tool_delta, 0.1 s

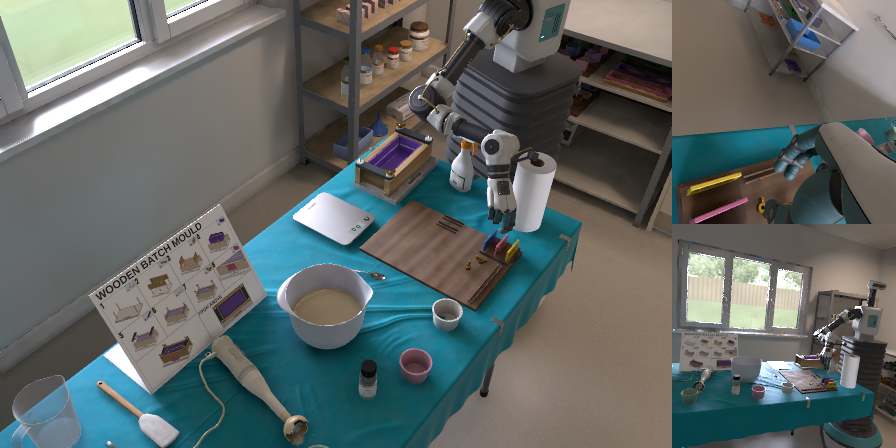R 474 1283 1423, 0 100 0, 11 0 -99, 29, tips 15 25 124, 23 69 125, 6 69 125, -10 40 66, -22 39 60. Base. Camera 1434, 0 67 74, 100 0 0

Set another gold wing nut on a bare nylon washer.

R498500502500500499500t500500500i500500500m500500500r500500500l500500500
